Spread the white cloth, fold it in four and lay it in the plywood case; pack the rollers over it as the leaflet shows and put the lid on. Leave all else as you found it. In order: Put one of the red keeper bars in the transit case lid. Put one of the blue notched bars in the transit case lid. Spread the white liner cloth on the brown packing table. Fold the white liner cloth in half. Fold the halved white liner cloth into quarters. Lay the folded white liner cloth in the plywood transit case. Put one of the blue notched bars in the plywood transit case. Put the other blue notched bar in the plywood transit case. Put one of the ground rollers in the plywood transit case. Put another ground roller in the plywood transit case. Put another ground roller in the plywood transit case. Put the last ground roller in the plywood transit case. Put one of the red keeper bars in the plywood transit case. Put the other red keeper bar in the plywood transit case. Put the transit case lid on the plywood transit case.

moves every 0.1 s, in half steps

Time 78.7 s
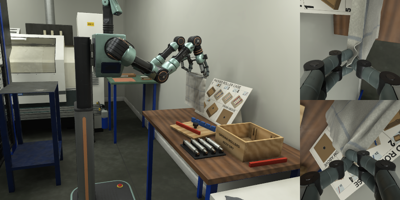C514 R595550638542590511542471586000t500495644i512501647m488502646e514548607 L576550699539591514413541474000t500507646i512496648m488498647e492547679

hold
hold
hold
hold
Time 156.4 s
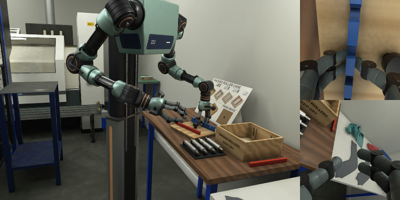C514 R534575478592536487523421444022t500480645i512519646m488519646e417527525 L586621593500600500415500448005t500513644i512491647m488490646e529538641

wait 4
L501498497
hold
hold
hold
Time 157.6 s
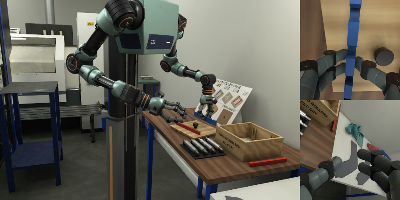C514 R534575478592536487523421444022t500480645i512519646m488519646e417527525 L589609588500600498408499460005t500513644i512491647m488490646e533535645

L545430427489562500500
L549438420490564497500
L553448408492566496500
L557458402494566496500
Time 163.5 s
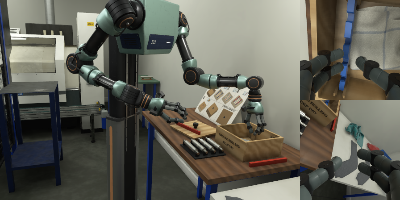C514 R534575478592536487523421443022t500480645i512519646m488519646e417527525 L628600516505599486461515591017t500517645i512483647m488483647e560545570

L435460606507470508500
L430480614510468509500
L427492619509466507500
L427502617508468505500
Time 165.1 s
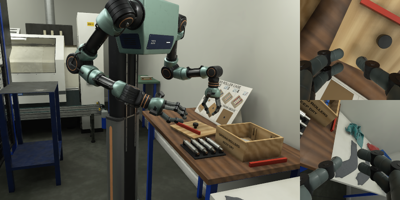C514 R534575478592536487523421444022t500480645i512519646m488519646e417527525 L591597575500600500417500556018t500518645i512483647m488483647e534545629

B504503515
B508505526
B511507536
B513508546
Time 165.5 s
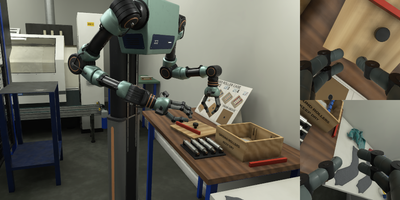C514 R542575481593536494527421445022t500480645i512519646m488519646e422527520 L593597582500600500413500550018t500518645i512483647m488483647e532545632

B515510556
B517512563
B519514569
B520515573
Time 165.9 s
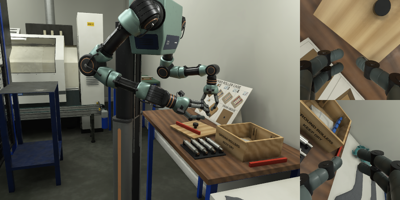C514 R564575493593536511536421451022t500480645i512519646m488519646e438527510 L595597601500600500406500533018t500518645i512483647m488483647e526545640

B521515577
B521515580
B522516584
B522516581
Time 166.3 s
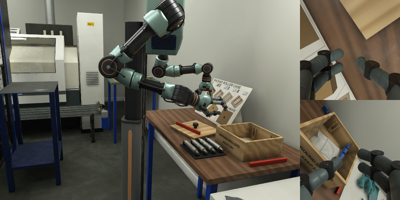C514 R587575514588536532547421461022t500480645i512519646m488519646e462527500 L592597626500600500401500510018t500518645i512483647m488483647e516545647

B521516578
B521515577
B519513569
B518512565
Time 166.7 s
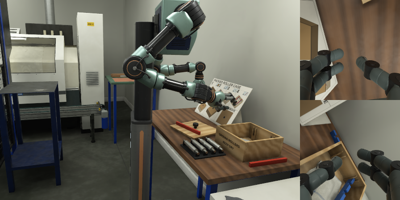C514 R605575538578536551554421473022t500480645i512519646m488519646e485527497 L585597649500600500401500488018t500518645i512483647m488483647e506545652

B515511557
B513510549
B510507539
B508505529
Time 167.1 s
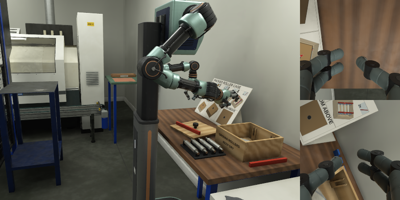C514 R612575554571536561558421480022t500480645i512519646m488519646e501527498 L578597661500600500403500475018t500518645i512483647m488483647e498545654

B505503518
B502502507
hold
hold
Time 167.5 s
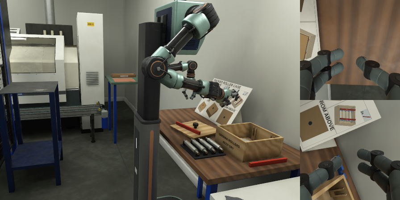C514 R614575560568536564558421483022t500480645i512519646m488519646e504527498 L575597665500600500405500470018t500518645i512483647m488483647e496545655

hold
hold
hold
R518506502494500507500t500496500i500504500m500504500
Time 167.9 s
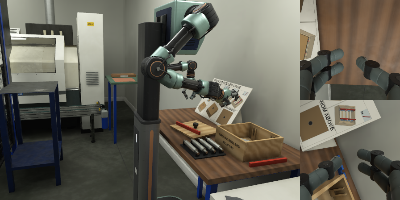C514 R614575560568536564558421483022t500480645i512519646m488519646e504527498 L575597665500600500404500470018t500518645i512483647m488483647e496545655

R535512502487500516500
R543516501484500519500
R556522500478500526500
R573528500471500532500
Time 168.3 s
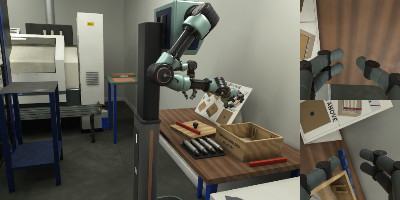C514 R623579560561552559569428492030t500476645i512522646m488523646e513536500 L575597665500600500404500470018t500518645i512483647m488483647e496545655

R585534500467502536500
R592538502463502539500
R597540502462502542500
R599542501459502545500
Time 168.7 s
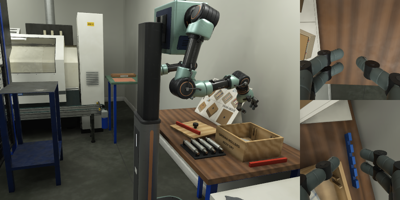C514 R642588560543580542586449507030t500476645i512523646m488523646e542551511 L575597665500600500404500470018t500518645i512483647m488483647e496545655

R592546502459500543500
R581550500462500540500
R565556497465500537500
R552558496467500532500
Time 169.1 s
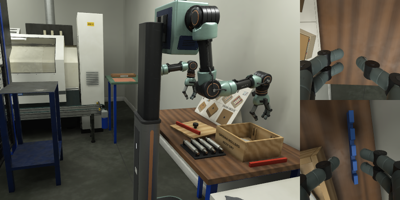C514 R658598560520596520596477516030t500476645i512523646m488523646e574551526 L575597665500600500404500470018t500518645i512483647m488483647e496545655

R543560495470500528500
R531554492477500524500
R515530494488500513500
hold
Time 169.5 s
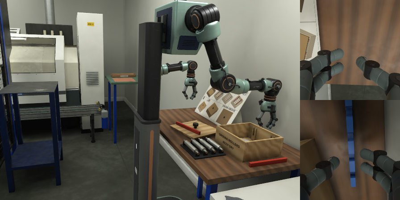C514 R666611558499600500598500518030t500476645i512523646m488523646e591545533 L575597665500600500404500470018t500518645i512483647m488483647e496545655

hold
R495498498499500498500
hold
R500508500
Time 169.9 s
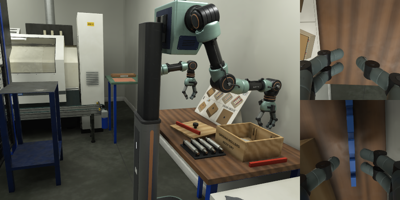C514 R666611558500600500598500518030t500476645i512523646m488523646e590545533 L575597665500600500404500470018t500518645i512483647m488483647e496545655

R502538506
R502562510
R498568507
R498554501
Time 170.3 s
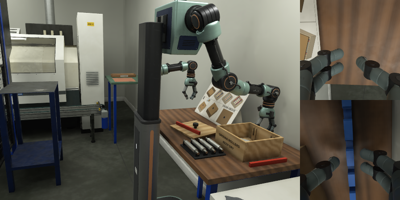C514 R666622560500600500598500518030t500476645i512523646m488523646e593544535 L575597665500600500404500470018t500518645i512483647m488483647e496545655

R497530497
hold
hold
Rt500504500i500496500m500495500
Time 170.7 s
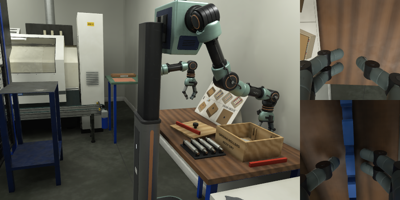C514 R666626560500600500598500518030t500476645i512523646m488523646e594543535 L575597665500600500404500470018t500518645i512483647m488483647e496545655

hold
Rt500504500i500496500
Rt500504500i500496500m500495500
Rt500504500i500496500
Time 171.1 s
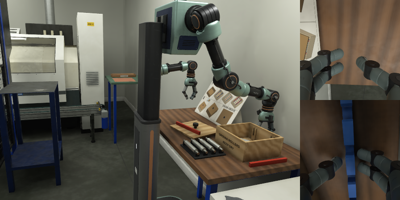C514 R666626560500600500598500518021t500481645i512518646m488518646e594543535 L575597665500600500404500470018t500518645i512483647m488483647e496545655

Rt500504500i500496500m500495500
Rt500504500i500496500m500495500
Rt500504500i500496500m500495500
Rt500504500i500496500m500495500
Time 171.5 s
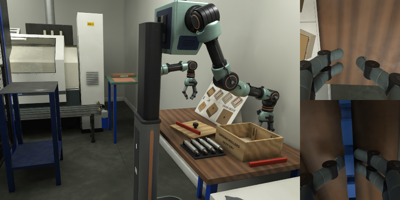C514 R666626560500600500598500518011t500485645i512513646m488513647e594543535 L575597665500600500404500470018t500518645i512483647m488483647e496545655

Rt500499500i500496500m500500499
Rt500502499i500499500m500498499
Rt500515493i500490496m500488495
Rt500527486i500482491m500479491
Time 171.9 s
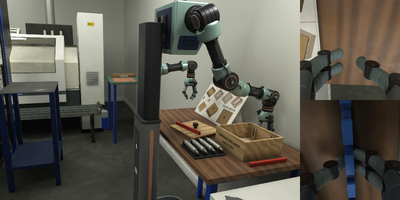C514 R666626560500600500598500518007t500487645i512511646m488511646e594543535 L575597665500600500404500470018t500518645i512483647m488483647e496545655

Rt500531481i500477487m500475487
Ri500476487
Rt500529482m500475487
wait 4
R497496499
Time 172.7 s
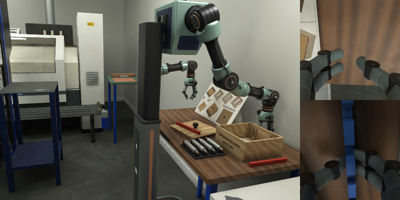C514 R666626560500600500598500518005t500489644i512511646m488511646e594543535 L575597665500600500404500470018t500518645i512483647m488483647e496545655

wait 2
R497498499
hold
R497496499
R497474499
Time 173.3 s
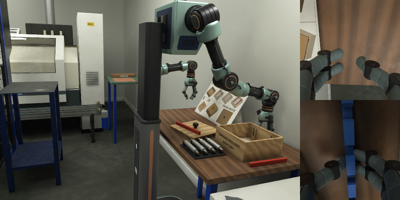C514 R666625560500600500598500518005t500489644i512511646m488511646e594544535 L575597665500600500404500470018t500518645i512483647m488483647e496545655

R499444496500498500500
R506424470501486502500
R512418436502472506500
R516422406504462505500
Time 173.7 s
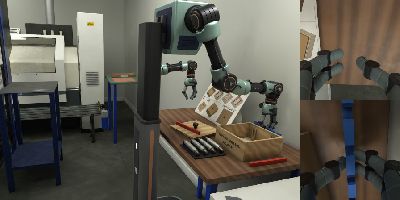C514 R667611554499600500596501528005t500489644i512511646m488511646e592545530 L575597665500600500404500470018t500518645i512483647m488483647e496545655

R515432392506458504500
R511440382506456504500
R510444383506456504500
R505450383505454502500
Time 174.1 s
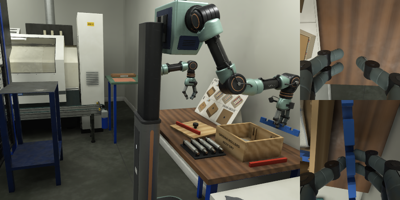C514 R670598530496600504582502557005t500489644i512511646m488511646e595544510 L575597665500600500404500470018t500518645i512483647m488483647e496545655

R502452380503452501500
R497456379502450499500
R497458379502448499500
R495464391502452499500
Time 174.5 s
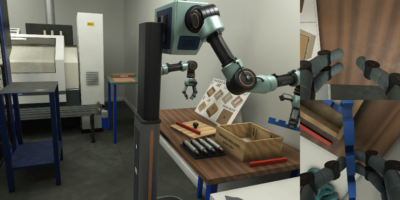C514 R670589505494600504556500583005t500489644i512511646m488511646e595537488 L575597665500600500404500470018t500518645i512483647m488483647e496545655

R496468405500460500500
R498480443500474500500t500528483i500476487
R500490477
hold
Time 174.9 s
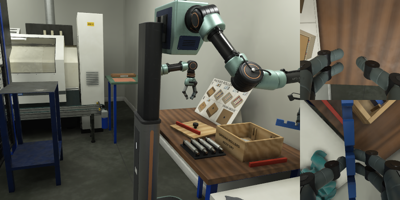C514 R670585491494600503538499593005t500489644i512511646m488511646e595531477 L575597665500600500404500470018t500518645i512483647m488483647e496545655

hold
hold
hold
R496498500
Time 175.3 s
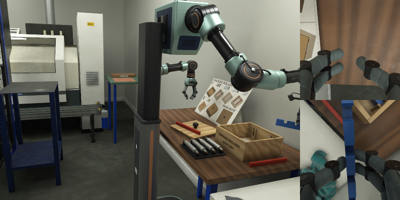C514 R670585491494600503538500592005t500489644i512511646m488511646e595531477 L575597665500600500404500470018t500518645i512483647m488483647e496545655

hold
R496498501
hold
hold
hold
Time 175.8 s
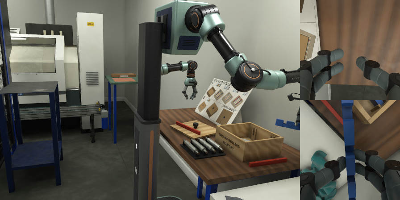C514 R670585491494600503538500592005t500489644i512511646m488511646e595531477 L575597665500600500404500470018t500518645i512483647m488483647e496545655

B499500501
B493499508
B483497518
B473495530
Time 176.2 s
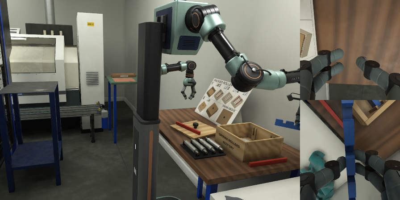C514 R670586494493600503536500593005t500489644i512511646m488511646e594531477 L571597665500600500405500468018t500518645i512483647m488483647e491545653

B463494541
B454492551
B446490560
B441488565
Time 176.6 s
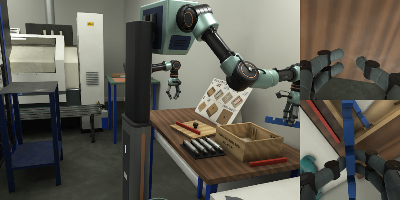C514 R662585506493600502522500598005t500489644i512511646m488511646e590531479 L539597661500600500411500455018t500518645i512483647m488483647e463545638

B436487571
Rt500528484i500475486 B434487575
B434486576
B433486576
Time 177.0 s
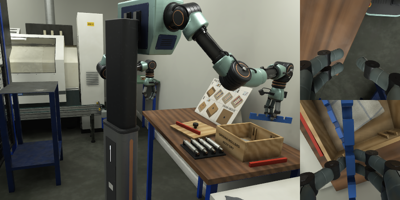C514 R650585520493600500504500600005t500489644i512511646m488511646e584531481 L501597650500600500421500439018t500518645i512483647m488483647e426545609

R499498498 B435487573
B440488567
B445489562
B452491553
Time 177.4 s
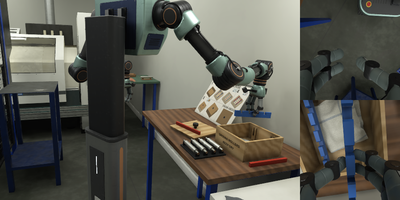C514 R632585535493600499480500598005t500489644i512511646m488511646e579531482 L457597626501600500437501422018t500518645i512483647m488483647e398545574

B460493544
B469495534
B480497523
B490498512
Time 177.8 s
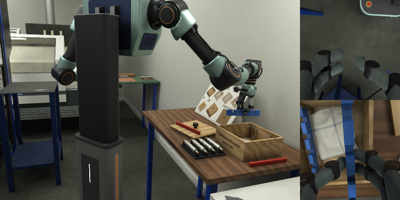C514 R624585539494600498470500595005t500489644i512511646m488511646e575531481 L439597612500600501446501416018t500518645i512483647m488483647e386545554

hold
hold
hold
hold
